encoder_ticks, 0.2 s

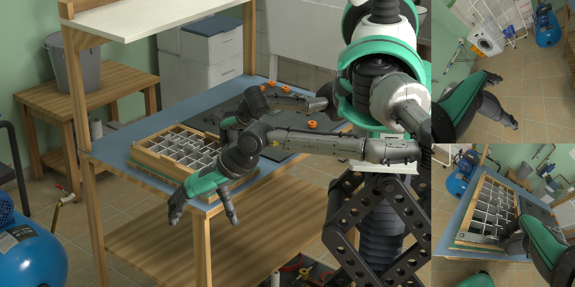R joints 19 18 -47 115 -13 -113 89, 401 -102 912, 3 4 -100, 66 -75 -2, 0, tips 15 42 124, 24 50 125, 6 52 124, -10 43 56, -22 42 51. L joints 88 119 -90 129 82 -50 13, 336 449 1069, 0 0 -100, -100 0 0, 96, tips 15 12 123, 21 -106 124, 4 -106 125, -13 -107 122, -28 -104 102. Torso joints 352. Base. Camera 46 1548 1833, 21 -86 -47, -98 -22 -3
2264,2252,1517,3356,1904,764,3056,0,15,42,124,24,50,125,6,52,124,-10,43,56,-22,42,51,3051,3404,1028,3514,2981,1479,2193,96,15,12,123,21,-106,124,4,-106,125,-13,-107,122,-28,-104,102,352,0,0,2048

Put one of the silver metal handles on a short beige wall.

2263,2254,1519,3356,1905,765,3055,0,18,51,121,22,44,122,6,50,123,-10,43,56,-21,42,51,3051,3404,1028,3515,2980,1478,2193,96,15,12,123,21,-106,124,4,-106,125,-13,-107,122,-28,-104,102,352,0,0,2048
